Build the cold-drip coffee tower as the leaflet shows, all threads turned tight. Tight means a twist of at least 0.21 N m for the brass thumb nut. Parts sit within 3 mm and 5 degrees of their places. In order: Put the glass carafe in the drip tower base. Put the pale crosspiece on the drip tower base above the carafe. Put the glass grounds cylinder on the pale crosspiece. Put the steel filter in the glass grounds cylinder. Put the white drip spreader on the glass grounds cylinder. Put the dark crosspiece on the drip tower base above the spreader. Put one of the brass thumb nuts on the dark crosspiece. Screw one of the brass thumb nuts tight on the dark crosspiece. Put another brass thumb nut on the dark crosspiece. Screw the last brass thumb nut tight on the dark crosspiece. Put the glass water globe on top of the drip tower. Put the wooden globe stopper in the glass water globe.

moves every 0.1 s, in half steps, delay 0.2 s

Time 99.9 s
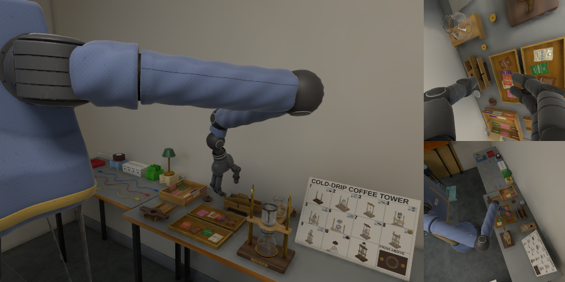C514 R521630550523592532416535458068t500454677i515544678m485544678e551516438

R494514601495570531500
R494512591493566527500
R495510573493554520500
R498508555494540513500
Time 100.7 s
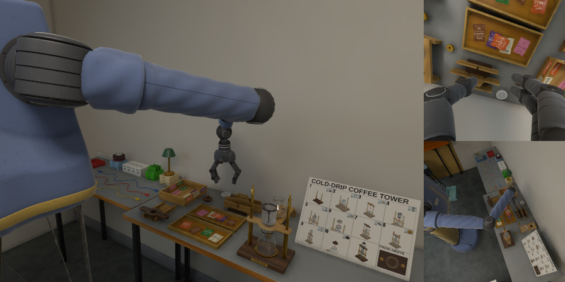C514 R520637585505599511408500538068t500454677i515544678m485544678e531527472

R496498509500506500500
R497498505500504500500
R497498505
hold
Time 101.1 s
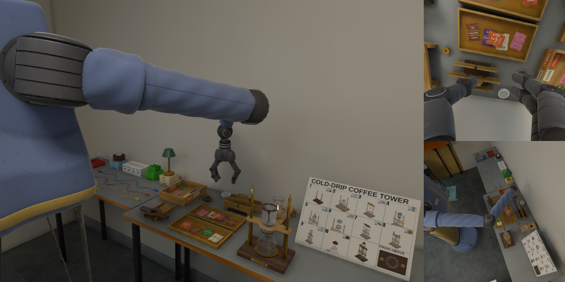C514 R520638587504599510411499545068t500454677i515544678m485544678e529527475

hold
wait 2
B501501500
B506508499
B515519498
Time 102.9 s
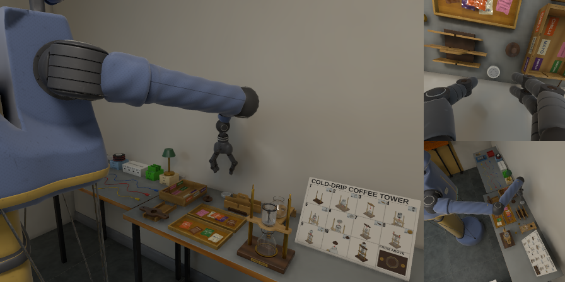C514 R520637619504599510412499547068t500454677i515544678m485544678e527527507

hold
hold
hold
R498510503
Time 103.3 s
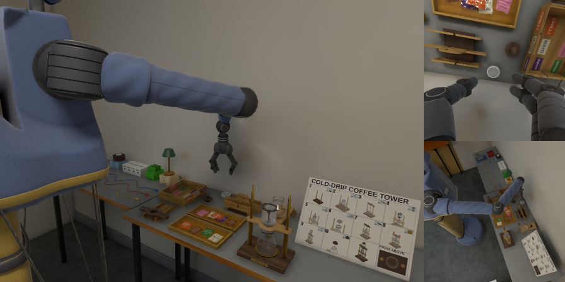C514 R519638620504599510412499547068t500454677i515544678m485544678e526527507

R498528513
R499546523
R500558532
R507570536
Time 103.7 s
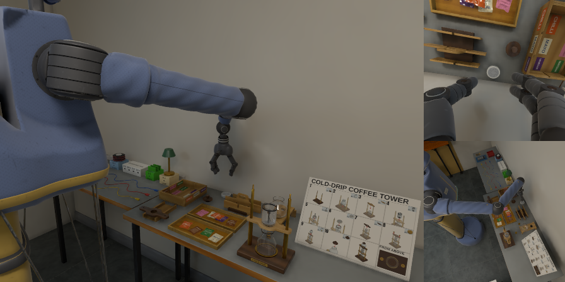C514 R520642622504599510412499547068t500454677i515544678m485544678e523531511

R510572538
R512566528501502498500
R511556515
R509542504
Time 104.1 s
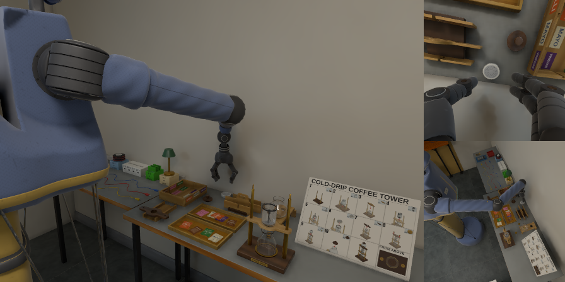C514 R522658630504600509412499547068t500454677i515544678m485544678e512539520

R507528500
R505520496
R501514496
R499508497
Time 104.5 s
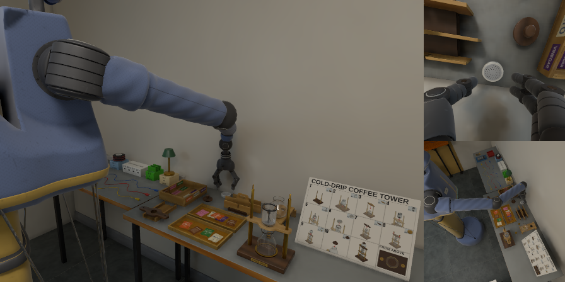C514 R525667631504599509412499548068t500454677i515544678m485544678e508543522

R498504499
R498502499500500500500
R498500499
R498498499
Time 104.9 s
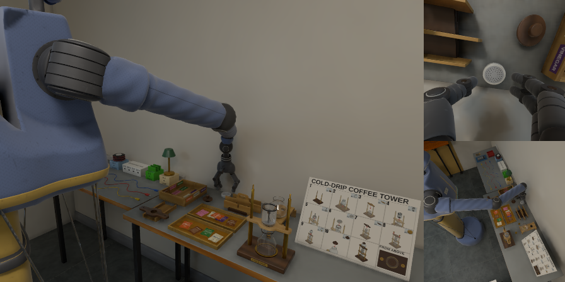C514 R525670631504599510412499547068t500454677i515544678m485544678e507545522

hold
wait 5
R496508495
R497518491
R496524492
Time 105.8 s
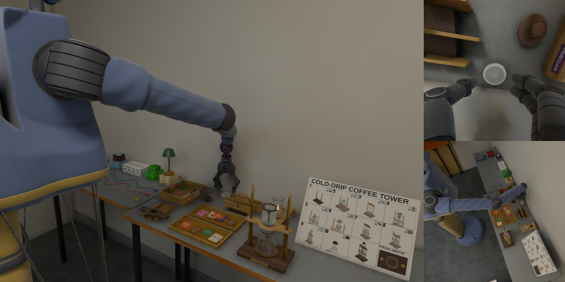C514 R526670631504599510412499547068t500454677i515544678m485544678e507545522

R497524498
R497520498
R497510498
R497504498
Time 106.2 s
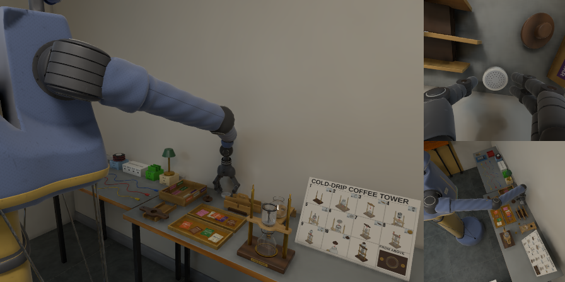C514 R525676630504599510412499547068t500454677i515544678m485544678e505548522

hold
R498498499
Rt500504500i500496500m500496500
Rt500505500i500495500m500495500
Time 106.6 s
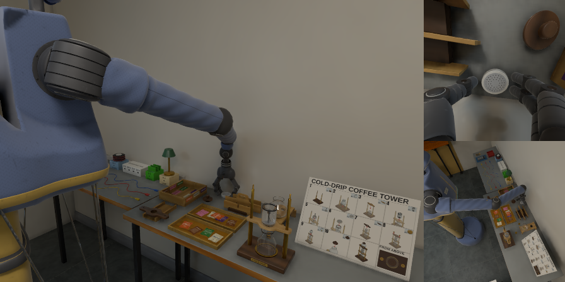C514 R525678630504599510412499547068t500454677i515544678m485544678e505549523

Rt500505500i500495500m500495500
Rt500505500i500495500m500495500
Rt500505500i500495500m500495500
Rt500505500i500495500m500495500
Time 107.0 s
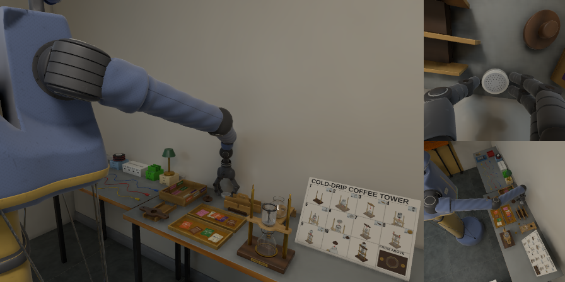C514 R525678630504599510412499547057t500459677i515539678m485539678e505549523

Rt500505500i500495500m500495500
Rt500501500i500495500m500495500
Rt500503499i500497499m500498499
Rt500508498i500495499m500496499
Rt500512497i500494498m500494498
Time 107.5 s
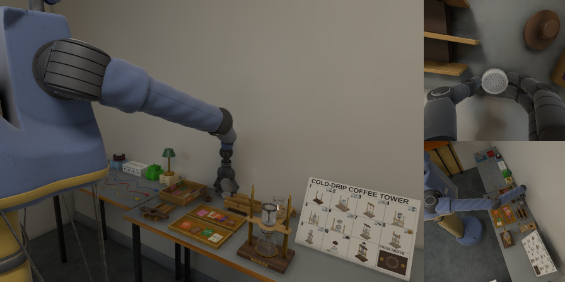C514 R525678630504599510412499547050t500462677i515535678m485535678e505549523

Ri500493498
Ri500492498m500492498
hold
hold
R497480498
